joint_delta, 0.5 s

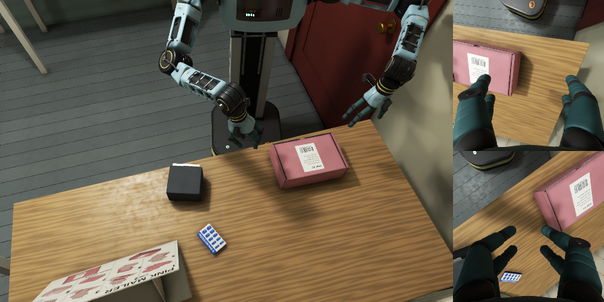R joints 54 22 -46 85 60 -94 -26, 543 -68 186, 10 29 -95, 31 90 31, 38, tips 18 -27 131, 19 27 131, -19 28 131, -19 -27 132. L joints 90 75 -94 104 95 -79 -41, 463 344 204, 6 -15 -99, -35 92 -16, 112, tips 19 66 131, 19 -66 131, -19 -66 131, -19 66 131. Torso joints 737. Base. Camera 1132 -169 1140, -50 2 -87, 3 100 0

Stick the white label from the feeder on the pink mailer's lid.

R500500500500499500500501i500501500m500500500 L500504502498505496499500t500499500i500500500m500500500r500500500 B500500500
